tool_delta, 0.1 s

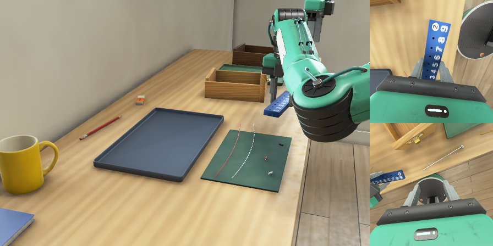R 385 244 1199, -1 100 0, 53 1 85, 60. L 263 371 1018, 1 100 0, 86 -1 -51, 40. Camera 1233, 0 39 92, 100 1 0

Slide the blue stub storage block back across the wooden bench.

R500500500500500500500 L448488496500500497490
